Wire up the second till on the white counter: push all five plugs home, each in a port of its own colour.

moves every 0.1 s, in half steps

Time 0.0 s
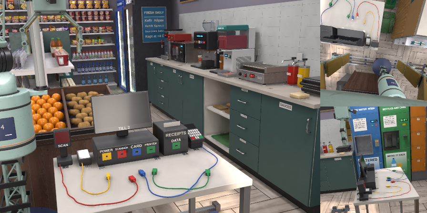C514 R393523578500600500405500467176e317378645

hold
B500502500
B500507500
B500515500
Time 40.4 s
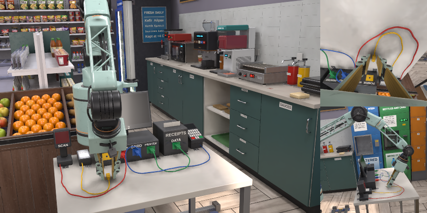C514 R448628524489587549402500478028e439475569

hold
hold
hold
hold
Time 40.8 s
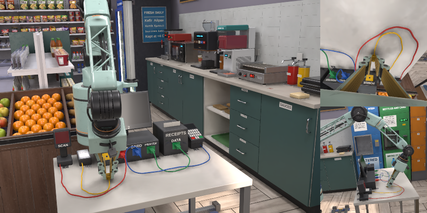C514 R448627524489587549402500478013e439475569

hold
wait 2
R501476508500496500500
R500454522500490500500
R500450556498486501500
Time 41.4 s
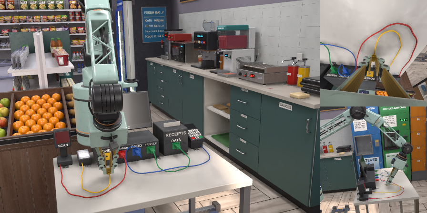C514 R448622527487587548404500474013e440471571

R496468587500484500500
R495484583503488501500
R492492559503494501500
R493500533
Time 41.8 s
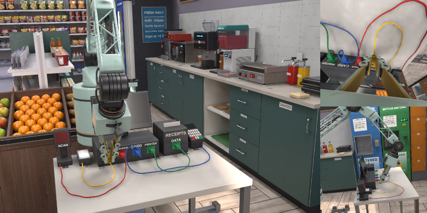C514 R446619542483587546406499467013e442456579

R493502522
hold
R500500504
hold
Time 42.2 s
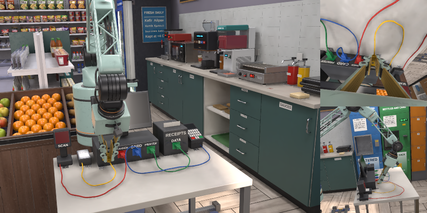C514 R446619544483587547406500467013e441456579

hold
R498500501
R497500503
R496500508
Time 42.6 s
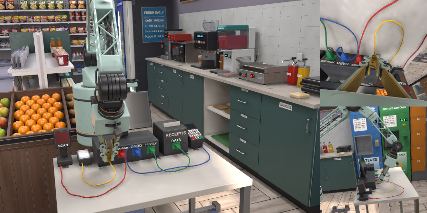C514 R446619544483587547406500467013e441455579

R498500511
R496500512
R495500510
R495500510
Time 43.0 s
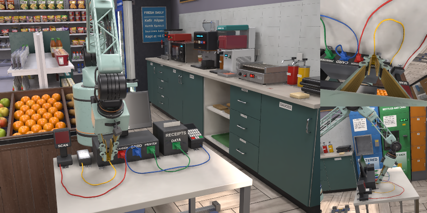C514 R445619546484587546406500467013e441454580

R496500512
R495500515
R494502517
R494502519
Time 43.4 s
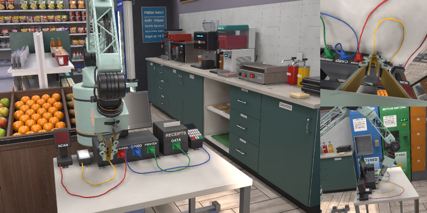C514 R444619548484588545406500467013e441452581

R495502515
hold
hold
R498502505
R501502497
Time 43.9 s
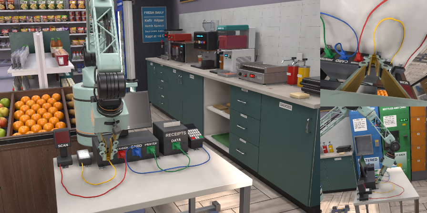C514 R444619548484587546406500467013e441452581

hold
R501500497
hold
hold
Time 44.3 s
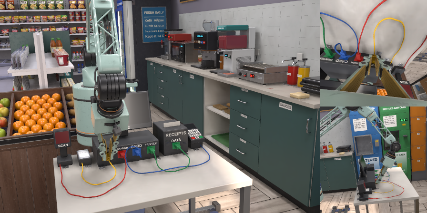C514 R444619548483587547406500467013e441453580

R501500497500500500517
hold
hold
hold
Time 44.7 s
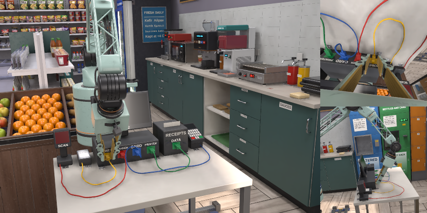C514 R445619547483587547406500467030e441454580

hold
hold
R502490495
R505474485
R507454474500500500517
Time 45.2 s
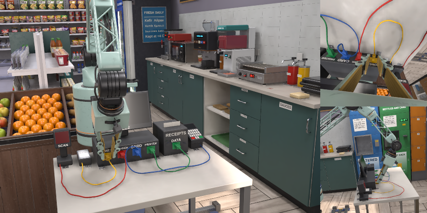C514 R445615545483587547406500467030e441453580

R511438466
R514428458500500500540
R514424458500500500540
R513430461500500500540
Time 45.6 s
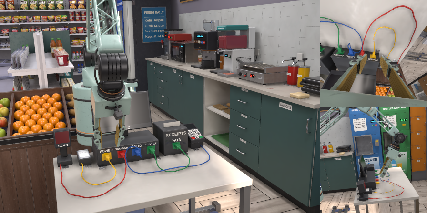C514 R448600537484587546406500467063e441448583

R510442469502500499537
R509460478502500499530
R504474483
R502484493
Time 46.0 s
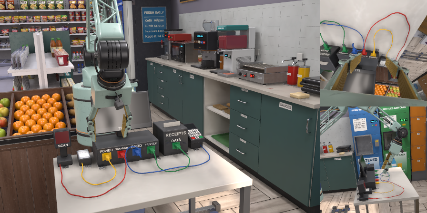C514 R450592533484587546406500467100e441446584

R500494496
hold
hold
hold
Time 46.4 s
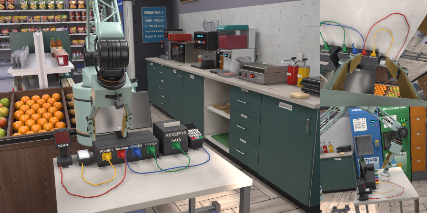C514 R450592532484587547406500467100e441447584

hold
hold
hold
hold
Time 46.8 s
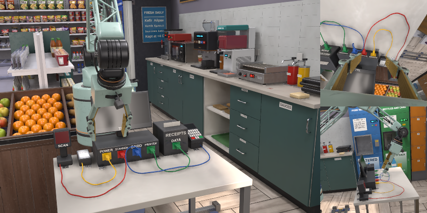C514 R450592532484587547406500467100e441447584

hold
hold
hold
hold
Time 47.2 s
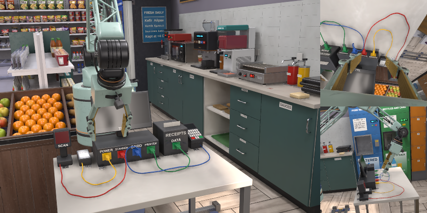C514 R450592532484587547406500467100e441447584

done
